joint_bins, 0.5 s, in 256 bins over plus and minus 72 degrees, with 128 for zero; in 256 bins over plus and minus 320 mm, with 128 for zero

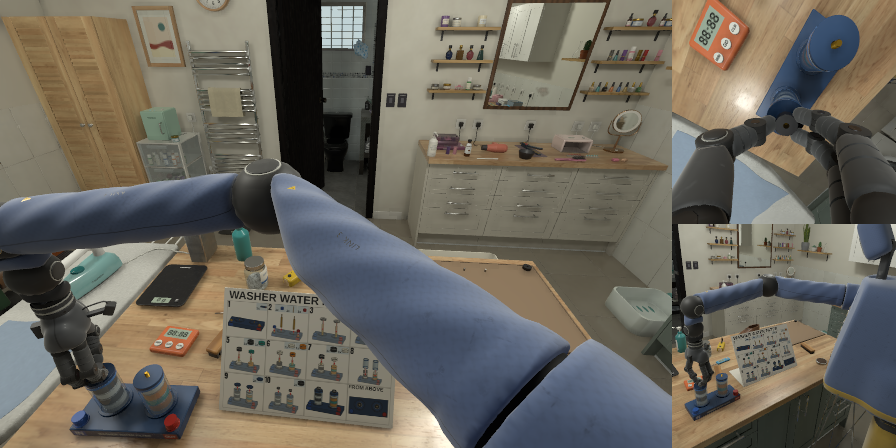R joints 93 -17 -97 69 -83 5 -15, 685 386 165, 0 1 -100, -98 -18 0, 19, tips 0 -21 176, 15 21 178, -15 20 178. Torso joints 798. Base. Camera 145 -22 778, 83 -22 -51, -25 -97 0

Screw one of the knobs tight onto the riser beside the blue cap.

126 128 128 128 128 126 218 7 128 128 128 128 128 128 128 128 128 132 128 128 128
